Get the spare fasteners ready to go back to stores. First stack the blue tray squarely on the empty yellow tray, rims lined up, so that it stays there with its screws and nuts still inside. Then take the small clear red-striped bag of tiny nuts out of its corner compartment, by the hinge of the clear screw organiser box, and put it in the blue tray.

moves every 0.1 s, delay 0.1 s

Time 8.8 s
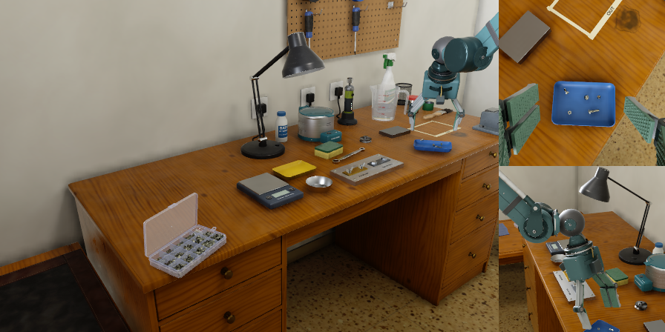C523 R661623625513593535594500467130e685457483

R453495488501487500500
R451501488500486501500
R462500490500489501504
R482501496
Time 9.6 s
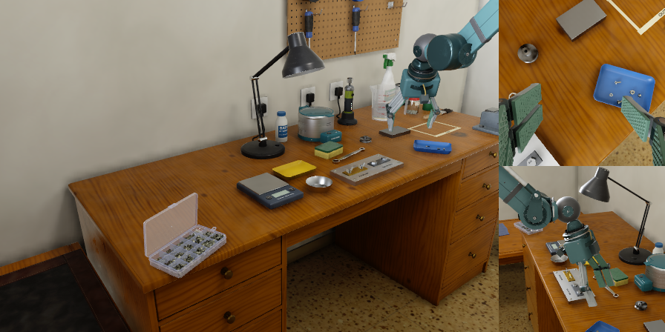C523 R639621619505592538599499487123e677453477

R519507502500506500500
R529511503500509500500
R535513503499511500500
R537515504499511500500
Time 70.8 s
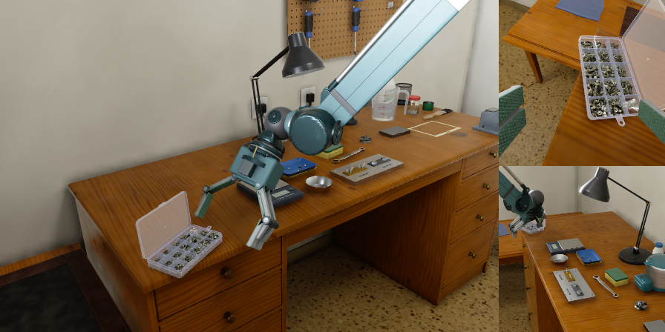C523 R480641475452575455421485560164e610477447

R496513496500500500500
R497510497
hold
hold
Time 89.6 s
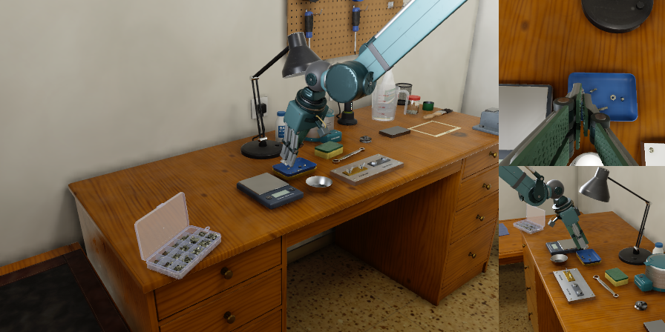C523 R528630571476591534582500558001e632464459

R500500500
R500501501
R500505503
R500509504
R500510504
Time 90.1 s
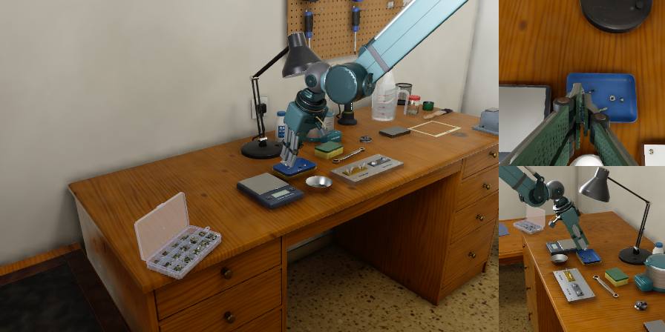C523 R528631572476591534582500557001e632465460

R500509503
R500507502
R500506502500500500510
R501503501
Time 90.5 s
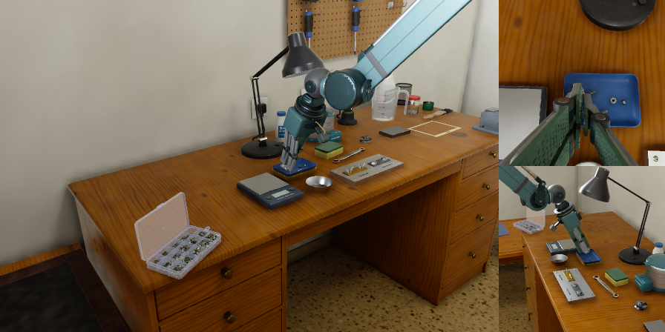C523 R528635573476591534582500557001e631468462

hold
hold
hold
hold
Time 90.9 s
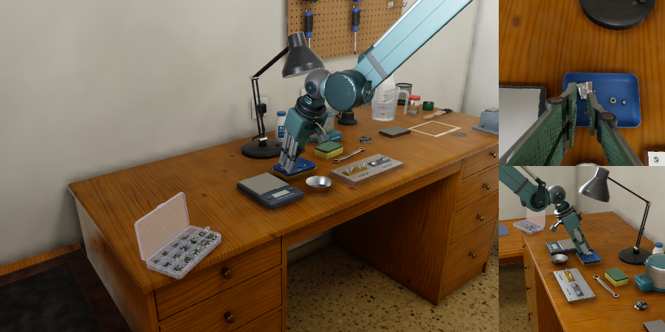C523 R528636573476591534582500557016e630468462

hold
hold
R502491497
R505481492500500500540
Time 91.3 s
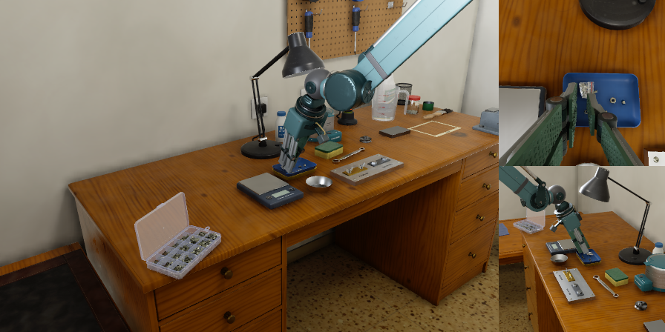C523 R528635573476591534582500557016e630468462

R512473483500500500540
R516473476500500500540
R519475471500500500540
R519479471500500500540
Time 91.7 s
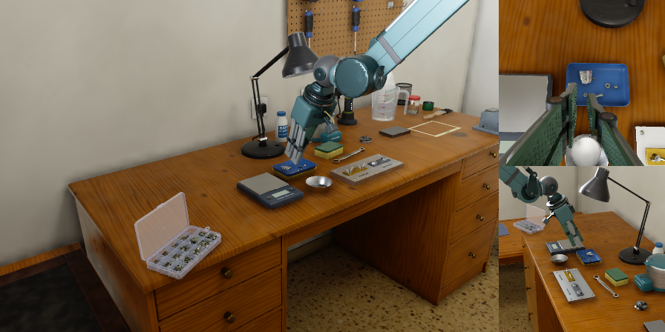C523 R534624565476591535582500557023e636458456

R515484477500500500540
R510490484500500500540
R505496492499500499540
R502498497499500499540
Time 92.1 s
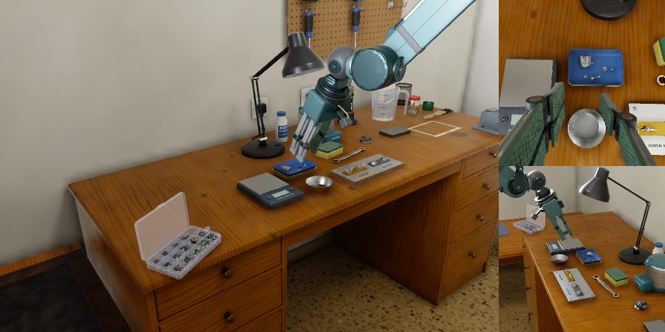C523 R540618556475590535582500557056e642448448

R499501500499500500540
R499501500500500500540
R500500500500500500540
R500500500500500500540
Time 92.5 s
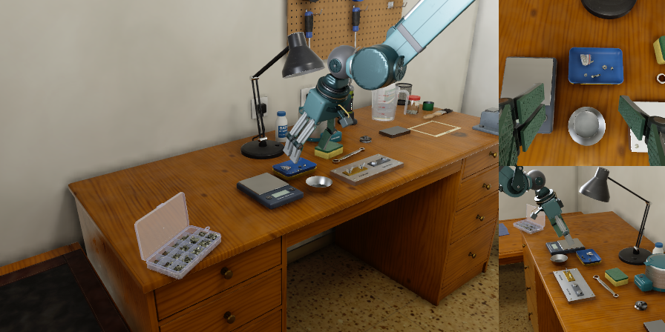C523 R540618555476590535582500557126e642448448

R500500501500500500528
hold
hold
hold
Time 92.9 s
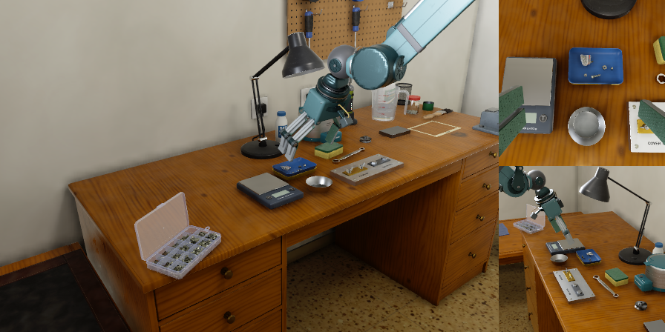C523 R540618556476591535582500557164e642448448

hold
hold
hold
hold
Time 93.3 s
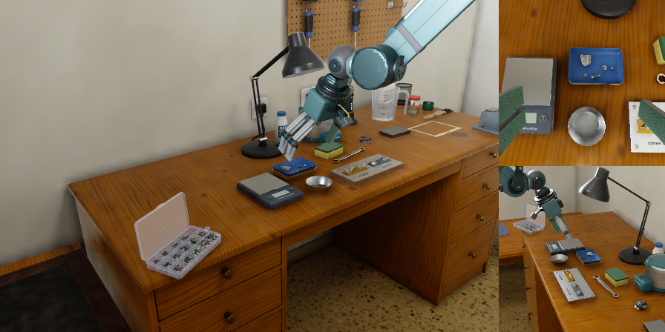C523 R540618556476591535582500557164e642448448

hold
hold
hold
hold
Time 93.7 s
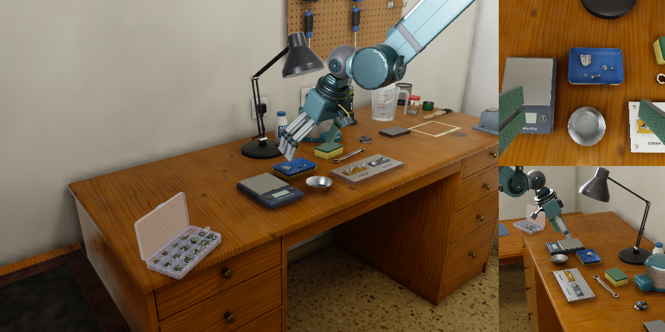C523 R540618556476591535582500557164e642448448

done
